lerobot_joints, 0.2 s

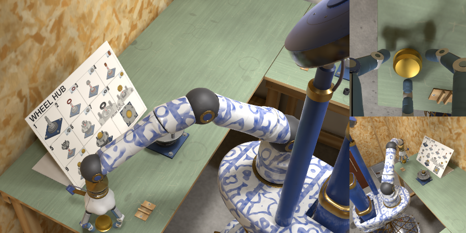R joints -57 48 5 71 -4 61 160, 349 501 876, 0 1 -100, -14 -99 -1, 63, tips 0 -40 146, 34 20 146, -34 20 147. Torso joints 493. Base. Camera -353 988 2203, 45 -52 -73, -76 -65 0
{"j1.pos": -57.1, "j2.pos": 48.0, "j3.pos": 4.8, "j4.pos": 70.9, "j5.pos": -3.6, "j6.pos": 60.5, "j7.pos": 160.2, "grip.pos": 44, "thumb_x.pos": 0.0, "thumb_y.pos": -39.6, "thumb_z.pos": 146.5, "index_x.pos": 34.3, "index_y.pos": 19.8, "index_z.pos": 146.4, "middle_x.pos": -34.3, "middle_y.pos": 19.9, "middle_z.pos": 146.8, "t1.pos": 493.5, "forward.pos": 0.0, "left.pos": 0.0, "turn_left.pos": 0.0}

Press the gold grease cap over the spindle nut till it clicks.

{"j1.pos": -57.1, "j2.pos": 48.3, "j3.pos": 4.7, "j4.pos": 71.1, "j5.pos": -3.6, "j6.pos": 60.0, "j7.pos": 160.1, "grip.pos": 45, "thumb_x.pos": 0.0, "thumb_y.pos": -39.5, "thumb_z.pos": 145.9, "index_x.pos": 34.7, "index_y.pos": 19.2, "index_z.pos": 146.4, "middle_x.pos": -34.6, "middle_y.pos": 20.0, "middle_z.pos": 146.9, "t1.pos": 493.5, "forward.pos": 0.0, "left.pos": 0.0, "turn_left.pos": 0.0}
